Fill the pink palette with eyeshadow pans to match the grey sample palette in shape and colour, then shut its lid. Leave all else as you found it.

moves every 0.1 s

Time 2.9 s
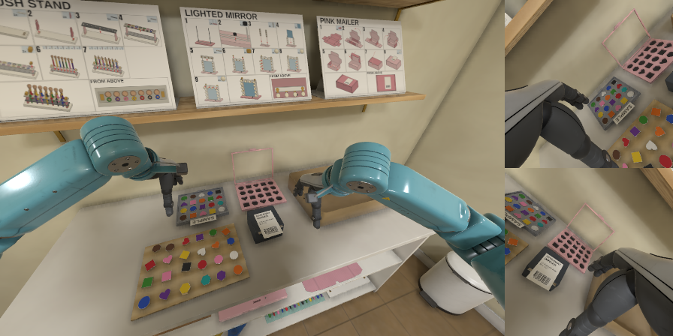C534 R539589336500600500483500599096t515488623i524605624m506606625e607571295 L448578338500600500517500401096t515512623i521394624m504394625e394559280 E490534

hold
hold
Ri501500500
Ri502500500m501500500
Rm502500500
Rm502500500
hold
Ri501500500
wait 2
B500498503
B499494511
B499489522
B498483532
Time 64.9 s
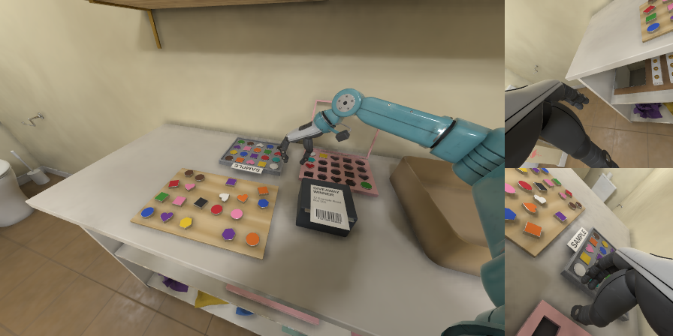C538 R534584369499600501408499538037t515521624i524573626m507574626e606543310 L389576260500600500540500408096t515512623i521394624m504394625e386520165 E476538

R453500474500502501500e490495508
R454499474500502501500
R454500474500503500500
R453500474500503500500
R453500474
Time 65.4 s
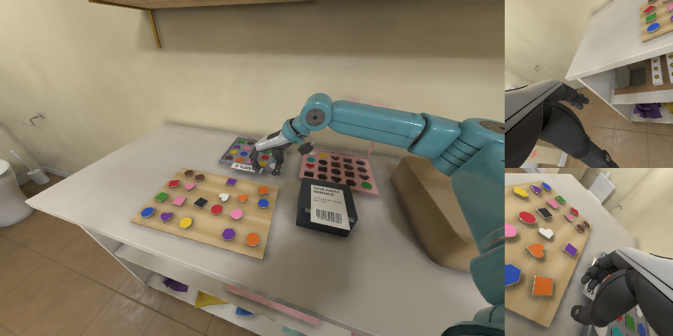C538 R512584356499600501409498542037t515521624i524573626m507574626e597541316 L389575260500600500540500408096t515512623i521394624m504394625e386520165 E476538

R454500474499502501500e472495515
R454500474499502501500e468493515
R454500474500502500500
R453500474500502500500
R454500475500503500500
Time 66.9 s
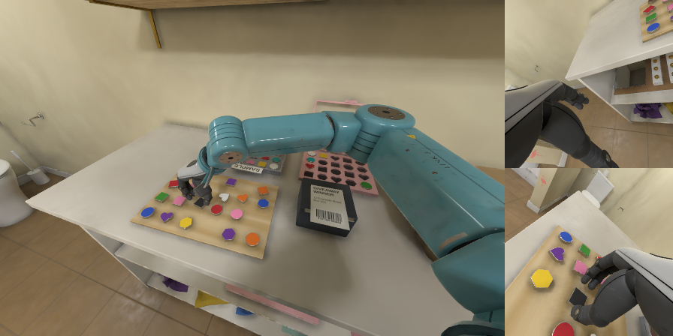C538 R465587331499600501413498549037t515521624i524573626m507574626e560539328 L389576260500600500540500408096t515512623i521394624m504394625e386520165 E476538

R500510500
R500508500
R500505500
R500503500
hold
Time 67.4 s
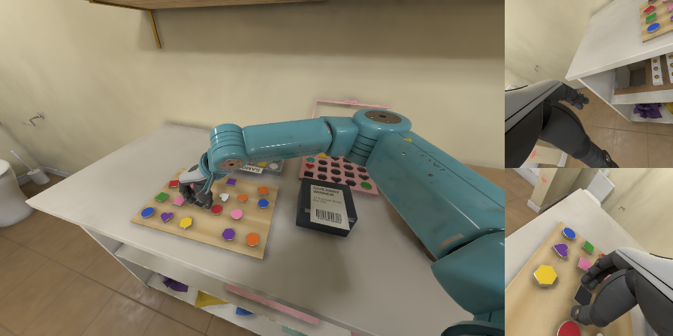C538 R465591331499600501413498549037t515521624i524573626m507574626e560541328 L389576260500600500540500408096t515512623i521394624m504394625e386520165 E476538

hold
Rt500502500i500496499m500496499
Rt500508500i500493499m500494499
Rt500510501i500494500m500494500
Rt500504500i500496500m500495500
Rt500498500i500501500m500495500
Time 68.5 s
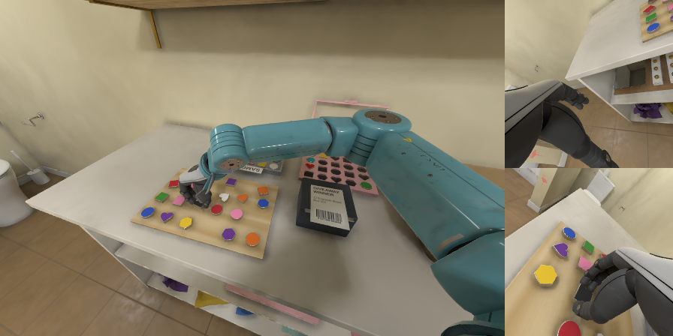C538 R465591331499600501413498549025t515527624i524568625m507568625e560541328 L389576260500600500540500408096t515512623i521394624m504394625e386520165 E476538

R500498500m499497499
R500495500
R501491501
R506486502
R512483505500499500500
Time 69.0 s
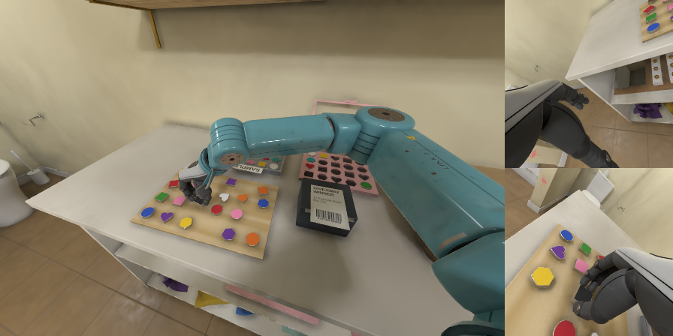C538 R466587331499600501413498549025t515527624i524567626m506568625e561539327 L389576260500600500540500408096t515512623i521394624m504394625e386520165 E476538

R523480509500498500500
R534478513500498500500e535489495
R542476515500498500500e541490492
R545476516500498500500e543493489
R546477517500498500500e543494486
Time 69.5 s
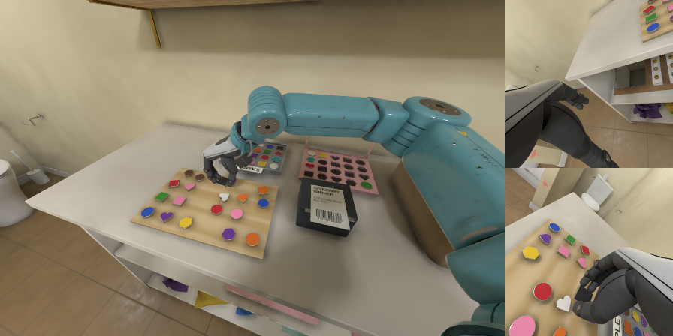C538 R481576337498600501411498546025t515527624i524567626m506568625e579535324 L389575260500600500540500408096t515512623i521394624m504394625e386520165 E476538

R546477518500498500500
R546477518499498499500
R547478518499498499500
R549484518500498500500
R550492519500497500500t499504499
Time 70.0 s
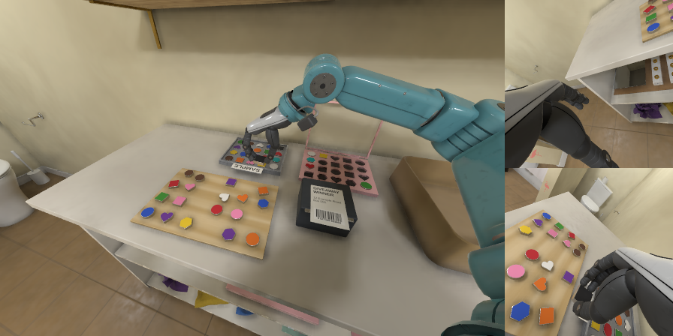C538 R509564347498600501410498543025t515527624i524567626m506568625e598535315 L389576260500600500540500408096t515512623i521394624m504394625e386520165 E476538

R551497519
R551499520500498499500
R551501520500498499500
R549504519500498499500e520503482
R541518516500498500500
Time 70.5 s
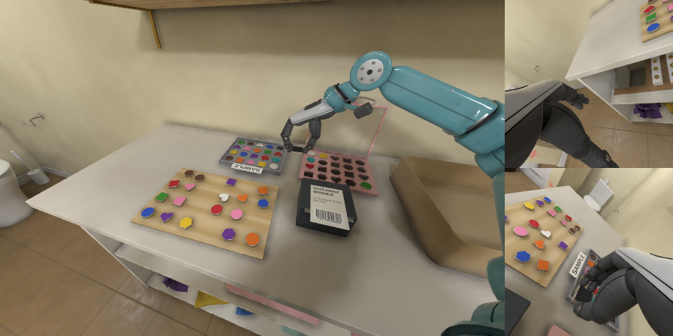C538 R536564357498600500408498539025t514527624i524567626m506568625e611538305 L389576260500600500540500408096t515512623i521394624m504394625e386520165 E476538

R531534512500498500500
R522544508500498499500
R516543506501498499500
R511535504501498500500
R507525503500498500500
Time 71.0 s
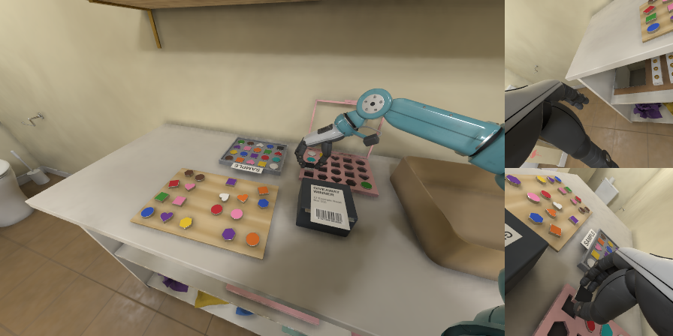C538 R547583361498600501406498535025t514527624i524567626m506568625e616543300 L389575260500600500540500408096t515512623i521394624m504394625e386520165 E476538

R504513502
hold
hold
hold
R500502499500502500500
R500504498500504500500
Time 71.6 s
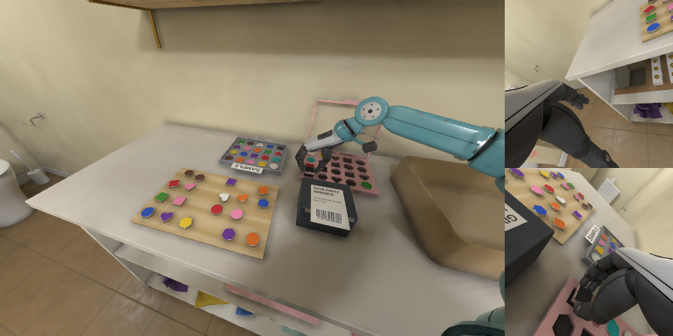C538 R548587362498600501406498535025t514527624i524567626m506568625e616543299 L389575260500600500540500408096t515512623i521394624m504394625e386520165 E476538

R501505498
R500505499t501504500m500498500
Rt500501500i500499500m500499500
Rt500499500i500501500m500501500
Ri500502500m500502500
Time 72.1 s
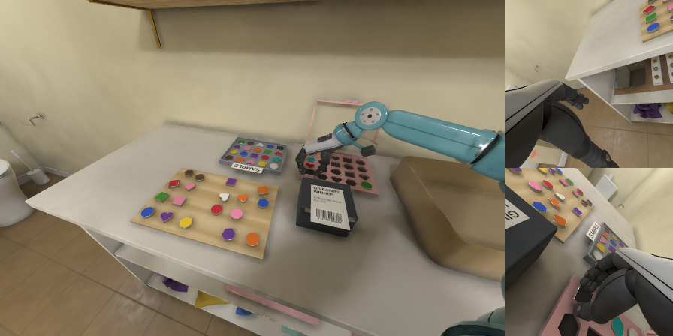C538 R549589361498600501407498538027t514525624i524567626m506568625e617544298 L389575260500600500540500408096t515512623i521394624m504394625e386520165 E476538

Rt500498500i500502500m500502500
Rt500498500i500503500m500503500
Rt501496500i500505500m500504500
Ri500504500
hold
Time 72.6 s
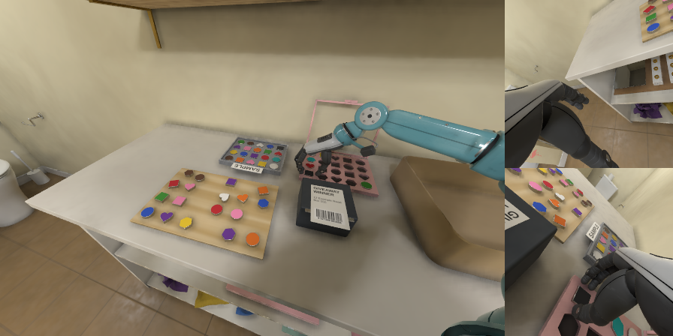C538 R548589361498600501407498537036t514522624i524573626m506573626e617544298 L389575260500600500540500408096t515512623i521394624m504394625e386520165 E476538

hold
hold
R500496500
R499491500
R492488501
R482487502
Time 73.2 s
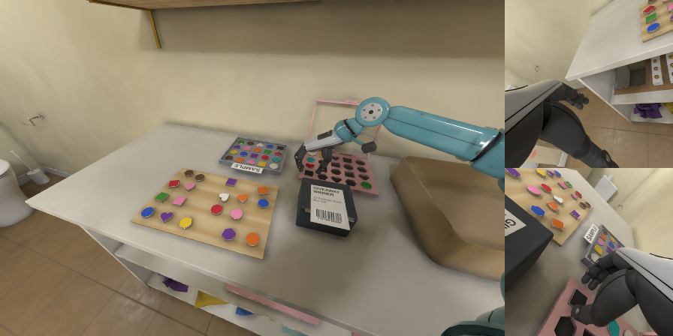C538 R547586361498600501407498537037t515521624i524573626m506573626e616543299 L389575260500600500540500408096t515512623i521394624m504394625e386520165 E476538

R470492502500499500500
R461497500e482496519
R455500495500499500500e480496520
R453499489500499500500e479497519
R455500480500499500500e484498514
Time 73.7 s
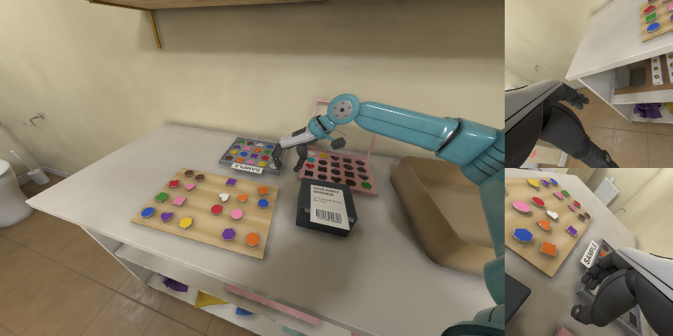C538 R527584360499600500407499536037t515521624i524573626m506573626e607542309 L389576260500600500540500408096t515512623i521394624m504394625e386520165 E476538

R459500472
R467500463500499501500
R474500458500498500500
R482501457
R487503459500499500500
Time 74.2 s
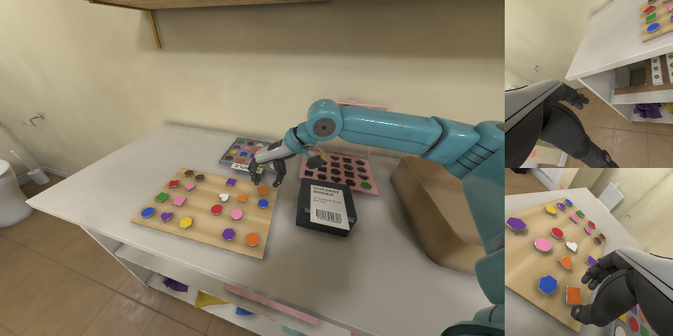C538 R510584341499600501406499534037t515521624i524573626m506573626e603541312 L389576260500600500540500408096t515512623i521394624m504394625e386520165 E476538

R492506467500499501500
R496508476
R499506488
R499502496
hold
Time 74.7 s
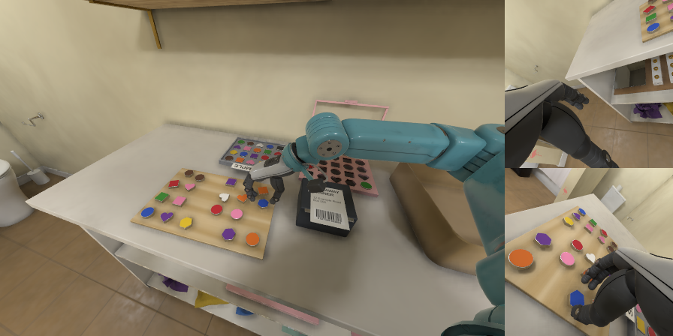C538 R508586330498600501406498533037t515521624i524573626m506573626e603542312 L389576260500600500540500408096t515512623i521394624m504394625e386520165 E476538

R500500500
hold
R501504500500499500500
R501509500
R500510500
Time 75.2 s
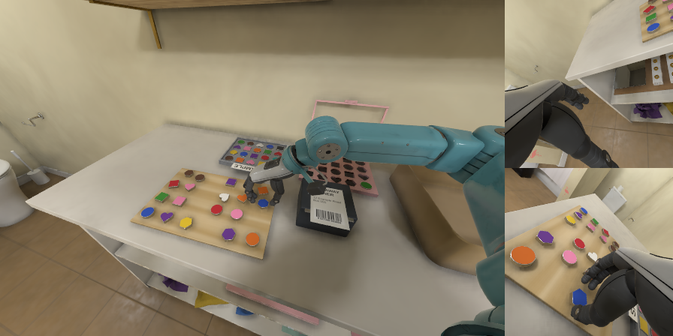C538 R508589330498600501405498532037t515521624i524573626m506573626e604543312 L389576260500600500540500408096t515512623i521394624m504394625e386520165 E476538

R500508500
R500506500
hold
R500501500
hold
Rt500505500i500494500m500494500
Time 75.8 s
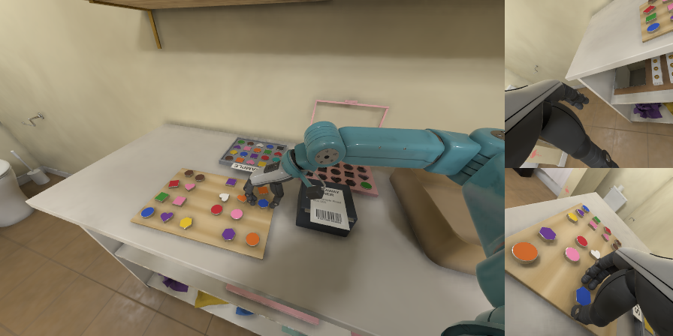C538 R508591330498600501405498532037t515521624i524573626m506573626e604544312 L389576260500600500540500408096t515512623i521394624m504394625e386520165 E476538

Rm500489500
Rt500505500i500494500m500494500
Rt500504500i500494499m500495499
Rt501503500i500498500m500499499
Rt501505499i500499499m500497499
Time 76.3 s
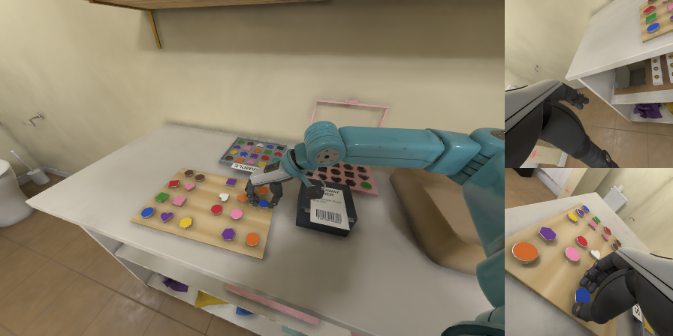C538 R508591330498600501405498532026t515525625i524566625m506566626e604544312 L389576260500600500540500408096t515512623i521394624m504394625e386520165 E476538

Rm500498499
R500500500t500506499i500497499m500496499
hold
R500499500
R500496500e500495500
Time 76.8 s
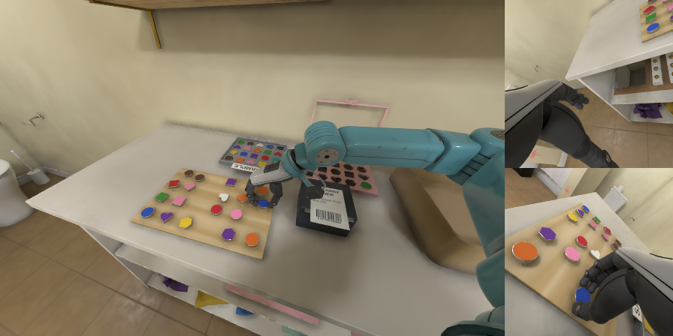C538 R508590330498600501405498532025t515525625i524565625m506565626e604544312 L389576260500600500540500408096t515512623i521394624m504394625e386520165 E476538

R500492500t500505499i499498500m500497499
R500489505500501500500
R501487513500504500500
R503488524500507500500
R506491536500509500500
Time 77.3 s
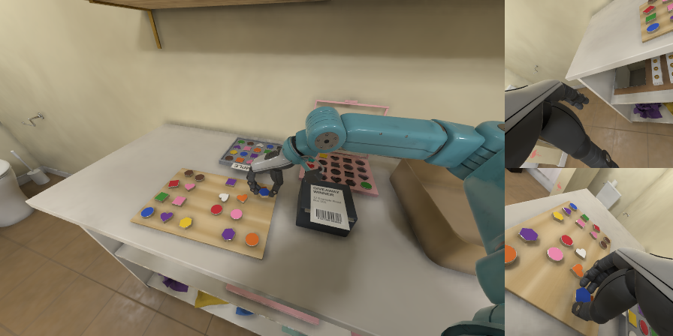C538 R509585337498600501408498539025t515525625i524566625m506565626e603541312 L389576260500600500540500408096t515512623i521394624m504394625e386520165 E476538

R510494543500510500500
R515497547500510500500
R523499545500510500500
R532500540500510500500t499506499
R540501530500510500500e515499488
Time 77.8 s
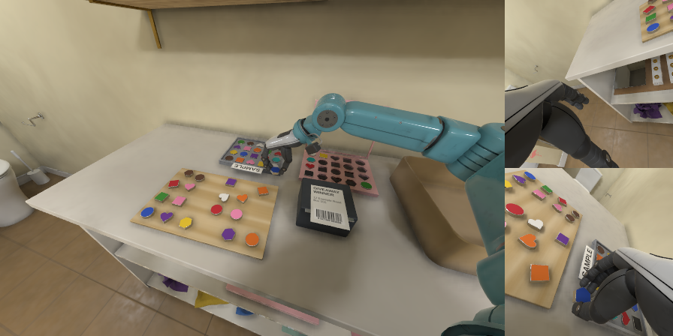C538 R521583360498600500417498555025t515525625i524566625m506565626e604542311 L389576260500600500540500408096t515512623i521394624m504394625e386520165 E476538

R547501518501510499500e522498481
R551500506501510499500t500505499
R552500497500510500500
R550501492500510500500
R546502490500510500500
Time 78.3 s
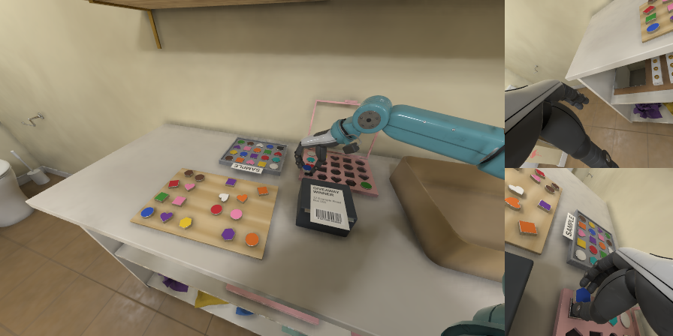C538 R547584360499600501428498570025t515525625i524566625m506565626e618542297 L389576260500600500540500408096t515512623i521394624m504394625e386520165 E476538

R539505491500509500500i500499500
R530508493500508500500
R518508496500506499500
R507505499
hold
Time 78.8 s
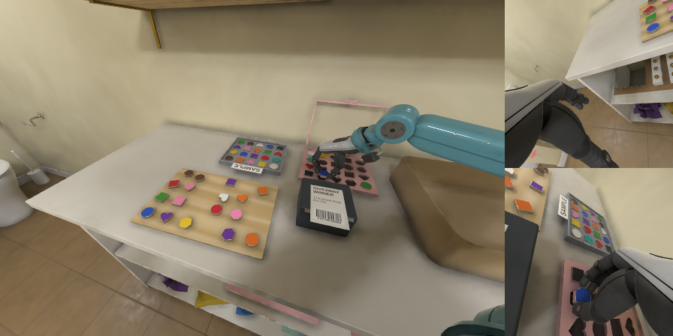C538 R559587358499600502436498577025t515525625i524566626m506565626e624543287 L389576260500600500540500408096t515512623i521394624m504394625e386520165 E476538

R500500500
hold
R499501501500498500500
R498503502500494500500
R498505501499493500500
R499505500
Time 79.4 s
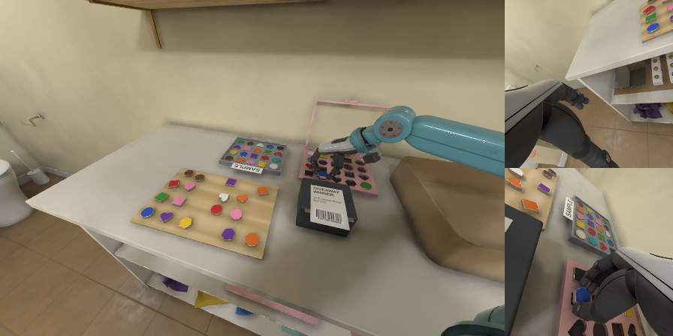C538 R558588358499600501431499572025t515525625i524566626m506565626e624543288 L389576260500600500540500408096t515512623i521394624m504394625e386520165 E476538

R500504500500499500500t500502500m500499500
Rt501500500i500499500m500499500
Rt500499500i500501500m500501500
Rt500499500i500502500m500502500
Rt500498500i500503500m500503500
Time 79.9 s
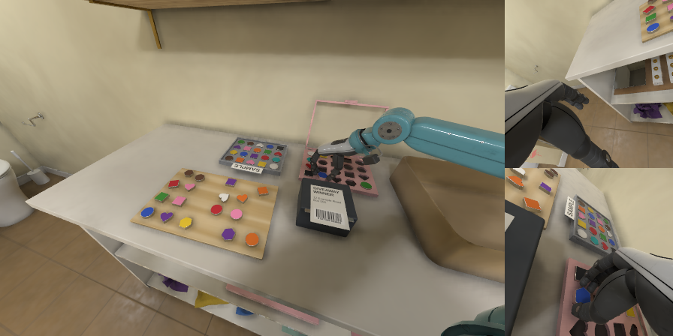C538 R558589358499600501430499572028t515524625i524567626m506567626e624543288 L389576260500600500540500408096t515512623i521394624m504394625e386520165 E476538

Rt500497500i500504500m500503500
Ri500505500m500504500
Ri500505500
Ri500505500
Ri500505501
R500498501i500505501
R500494501i501506501
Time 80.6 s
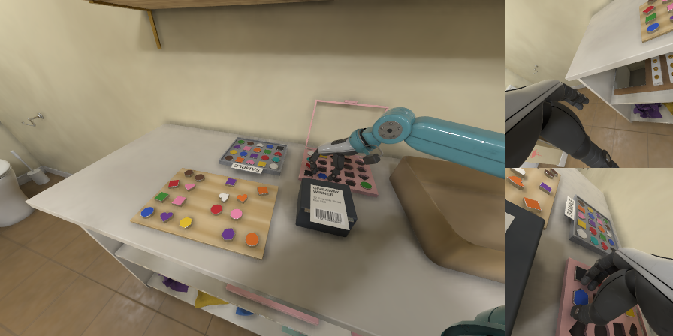C538 R558589358499600501430499572035t515521625i523570625m506572626e624543288 L389576260500600500540500408096t515512623i521394624m504394625e386520166 E476538

R495490502t500498500m500502500
R487487504500501500500i500500499m500502499
R476489506t500499499
R465494508500502500500
R457498506500503500500i500499500
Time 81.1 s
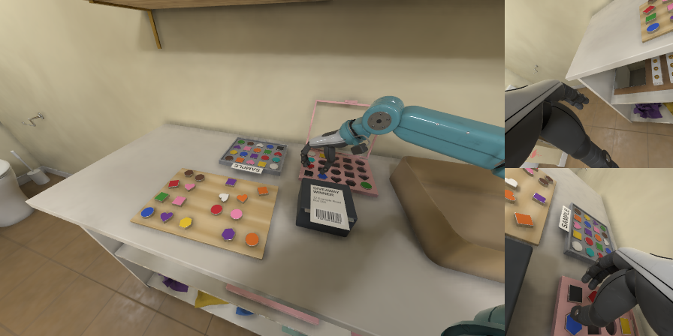C538 R549584361499600501432499573039t515520624i524574625m506573625e619542295 L389576260500600500540500408096t515512623i521394624m504394625e386520165 E476538

R451500503500503500500e475496531
R449501497500502500500e474495529
R449500492501502500500e473496527
R450500487500503501500e472497525
R452500483500503501500e471497523
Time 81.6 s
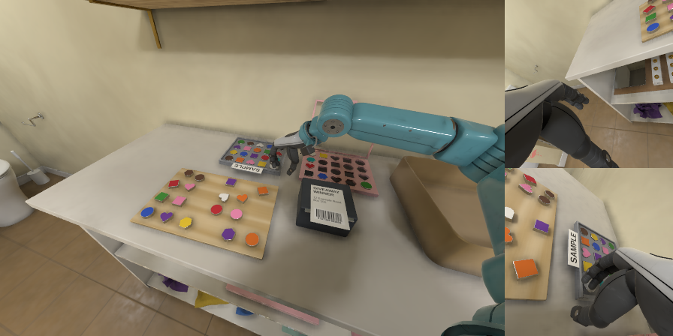C538 R522584359499600501435499576039t515520624i524573625m506573625e605540310 L389576260500600500540500408096t515512623i521394624m504394625e386520165 E476538

R454500478500502500500e471497521
R455500474500502500500e469496520
R456500472500502500500
R458500470500503500500
R460500467500503500500
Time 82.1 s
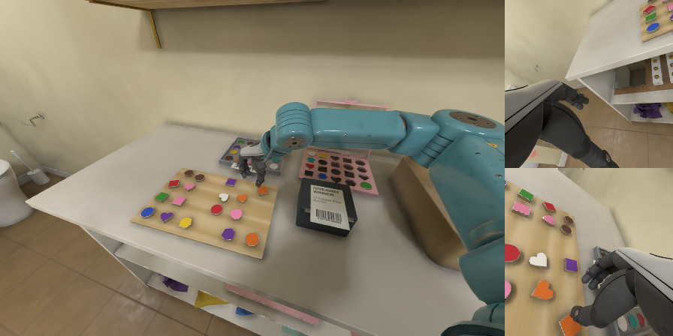C538 R499584345499600501439499579039t515520624i524573625m506573625e588539321 L389576260500600500540500408096t515512623i521394624m504394625e386520165 E476538

R461499466
R463500466500502501500e458495511
R466502467500503501500e459496509
R472504472e464498506
R480508479500502500500e471501503
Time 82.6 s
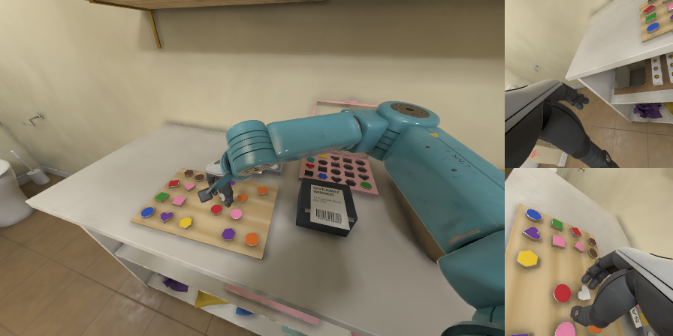C538 R480584328499600502442498582039t515520624i524573625m506573625e566537327 L389576260500600500540500408096t515512623i521394624m504394625e386520165 E476538

R488507487
R495504494
hold
R500500500
hold
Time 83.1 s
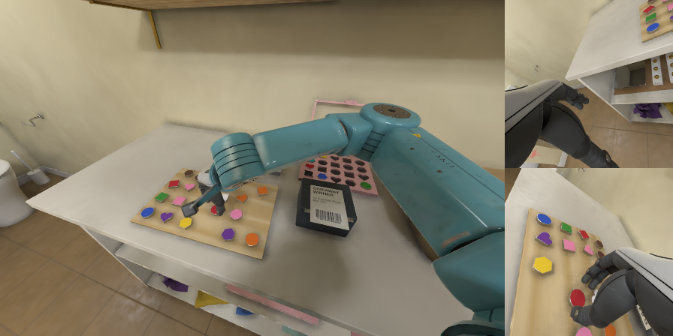C538 R477587325499600502443498582039t515520624i524573625m506573625e561538327 L389576260500600500540500408096t515512623i521394624m504394625e386520166 E476538

R500502500
R500507501
R499510501
R499509501
R500507500
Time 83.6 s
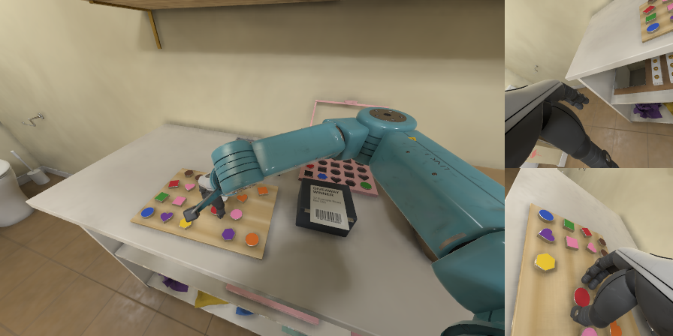C538 R476590325499600502443498582039t515520624i524573625m506573625e561540328 L389576260500600500540500408096t515512623i521394624m504394625e386520166 E476538

R501504500
R500502500
hold
Rt500505500i500495500m500495500
Rt500510500i500490500m500490500
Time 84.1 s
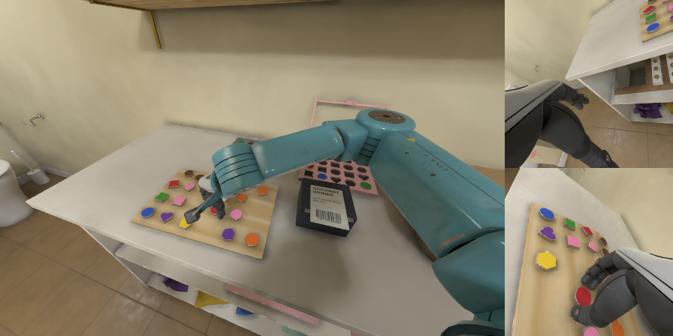C538 R476591325499600502443498582034t515522624i524571625m506571625e561541328 L389576260500600500540500408096t515512623i521394624m504394625e386520166 E476538

Rt500502500i500499500m500499500
Rt501504500i500499500m500499500
hold
Rt501505499i500497499m500497499
hold
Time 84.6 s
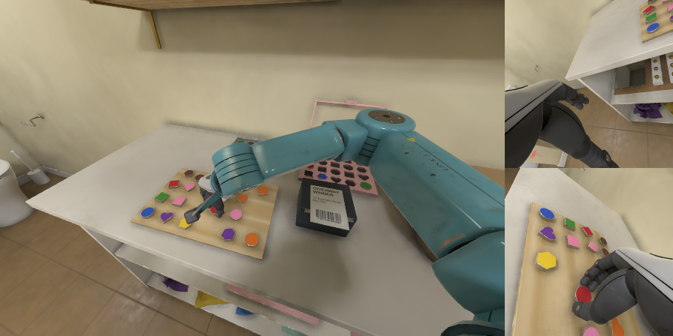C538 R476591325499600502443498582027t516526624i524568625m506569625e561541328 L389576260500600500540500408096t515512623i521394624m504394625e386520166 E476538

Rt500503499m500497499
R500499500
hold
R500496500
R500493500
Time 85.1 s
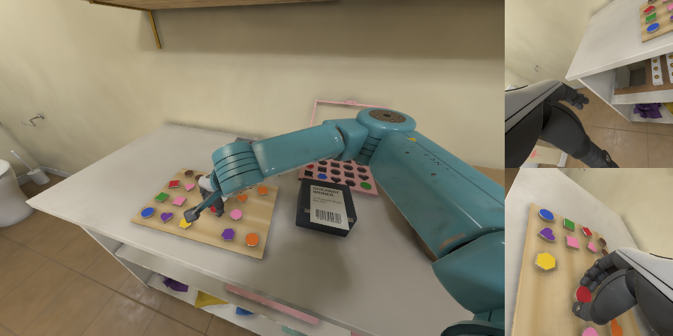C538 R476590325499600502443498582026t516526624i524567625m506568625e561540328 L389576260500600500540500408096t515512623i521394624m504394625e386520166 E476538

R503489502
R508486505
R516482509500501500500
R525478515
R532475520500501500500e538488493
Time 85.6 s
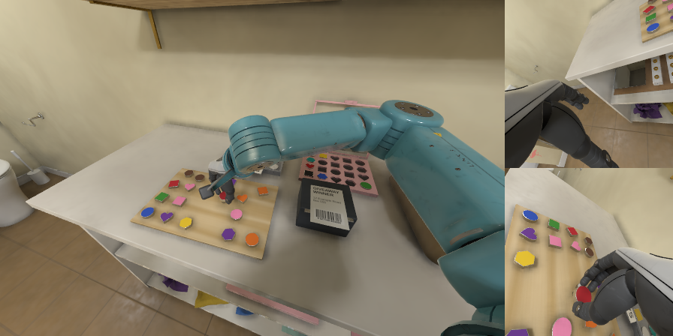C538 R485580330499600502444498583026t516526624i524567625m506568625e569537327 L389576260500600500540500408096t515512623i521394624m504394625e386520166 E476538

R537474522e541487489
R539473523500501499500
R540473524500501500500
R540476525
R541478525500501500500
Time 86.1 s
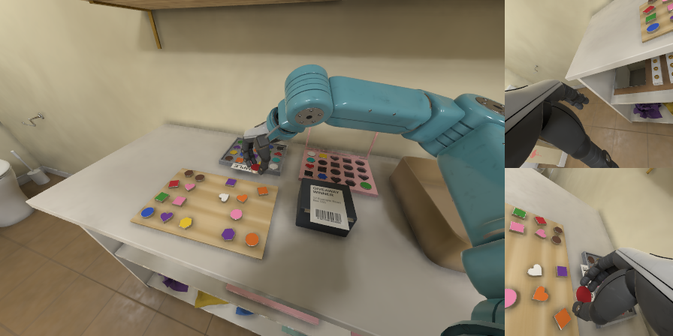C538 R506567343498600502445498584026t516526624i524567625m506568625e590533319 L389576260500600500540500408096t515512623i521394624m504394625e386520166 E476538

R542483525500502499500
R544491527
R545498528
R546501528500501500500
R546500527
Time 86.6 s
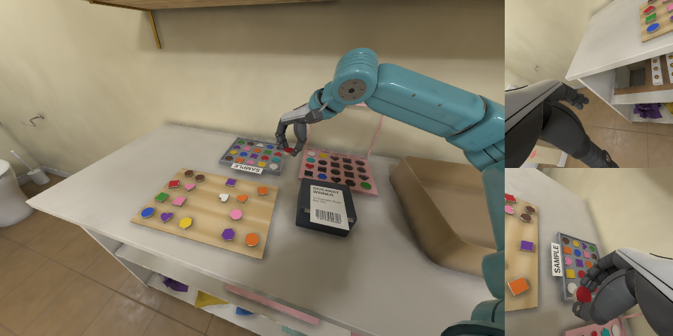C538 R529564357499600502447498585026t516526624i524567625m506568625e606536309 L389576260500600500540500408096t515512623i521394624m504394625e386520166 E476538

R545501527500501500500
R543508526500501499500
R541518525500501499500
R538527523500501500500
R535533522t499504500
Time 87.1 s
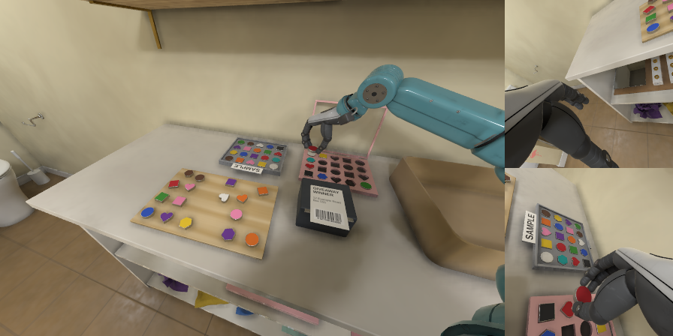C538 R551572370499600501448499586026t516526624i524567625m506568625e615540301 L389576260500600500540500408096t515512623i521394624m504394625e386520166 E476538

R533534520501502500500
R531532518
R526527515
R520520512
R512513508
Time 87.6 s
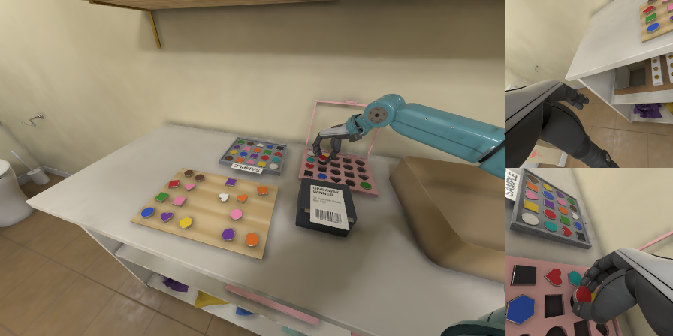C538 R564586377499600502450498586026t515526624i524567625m506568625e618543297 L389576260500600500540500408096t515512623i521394624m504394625e386520166 E476538

hold
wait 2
R500500500
hold
R500502500
R500504499
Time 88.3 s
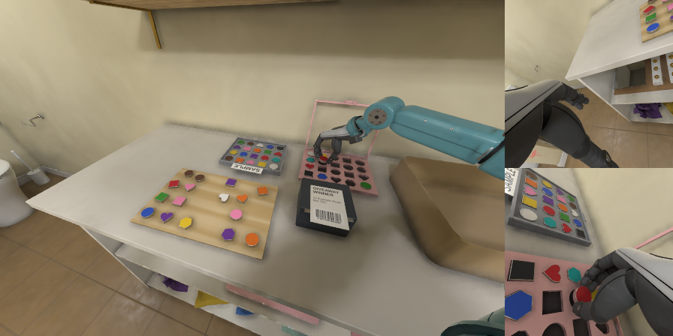C538 R566587378499600502450498586026t515526624i524567625m506568625e618544297 L389576260500600500540500408096t515512623i521394624m504394625e386520166 E476538

R500506499
R500505500i500499500
R500503500t500501500m500499500
Rt500499500i500501500m500501500
Rt500499500i500502500m500502500
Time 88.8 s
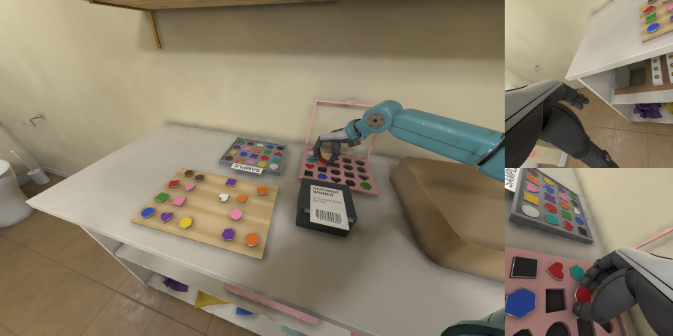C538 R566589378499600502450498586027t515526624i524567625m506569625e618544296 L389576260500600500540500408096t515512623i521394624m504394625e386520166 E476538

Rt500498500i500503500m500502500
Rt500496500i500504500m500503500
Rt500496500
Rm500502500
R500499500i500501501
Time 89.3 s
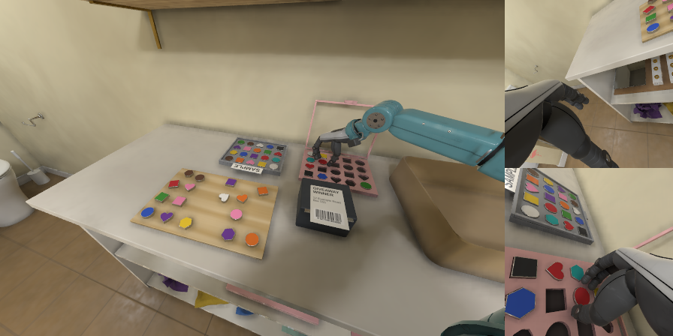C538 R566589378499600502450498586035t515521624i524571625m506572625e618544296 L389576260500600500540500408096t515512623i521394624m504394625e386520166 E476538

R500495500
R498491500
R491488497499498500500i500501500
R481488494499496500500e496494507
R469492490500494500500
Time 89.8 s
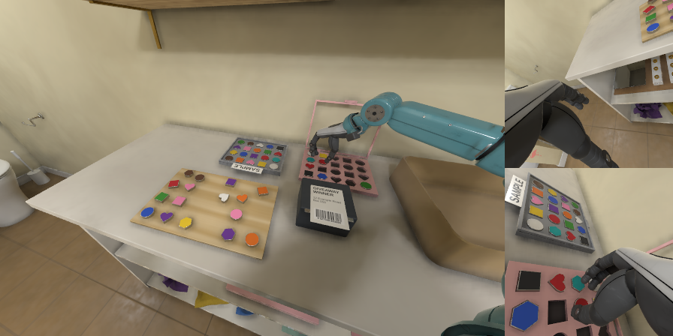C538 R562585377499600501447499585036t515521624i524573626m506573625e617543298 L389576260500600500540500408096t515512623i521394624m504394625e386520166 E476538

R459496487500493500500
R452500484500493500500
R448501483500493500500
R447501483500493500500
R447500483500493500500
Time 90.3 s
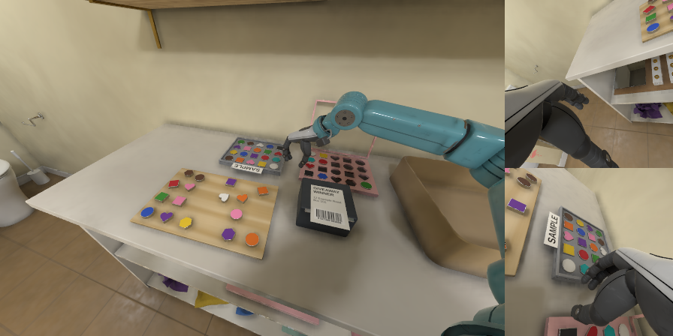C538 R534584368499600501436498577037t515521624i524573626m506573625e610542306 L389576260500600500540500408096t515512623i521394624m504394625e386520165 E476538

R447500483500493500500
R447500483500493500500e472496522
R447500482500493500500e470495521
R447500482500493501500e468496520
R447500483500493501500
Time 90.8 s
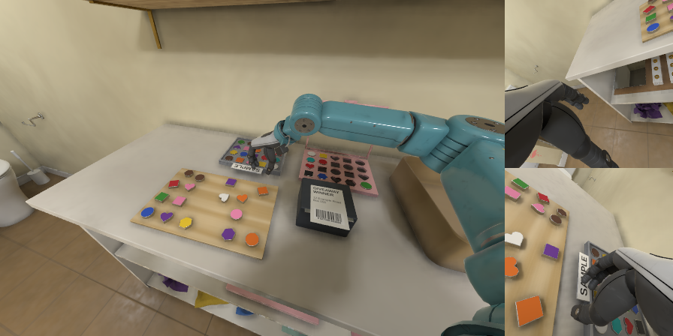C538 R506584359499600501427498568037t515521624i524573626m506573625e595540318 L389576260500600500540500408096t515512623i521394624m504394625e386520166 E476538

R448500484500493500500
R447500483500493500500
R447500483500493500500
R447500482500493501500e457496511
R447500483500493501500
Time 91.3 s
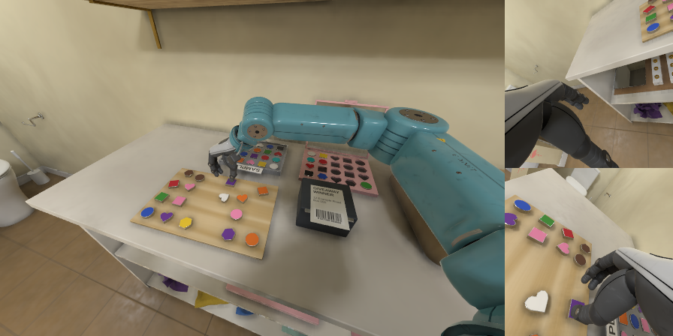C538 R477584350499600501418499558037t515521624i524573626m506573625e573540326 L389576260500600500540500408096t515512623i521394624m504394625e386520165 E476538

R447499483500493500500
R447500483500493500500
R448500483500493501500
R448500483501493501500e453498496
R450501483501493501500
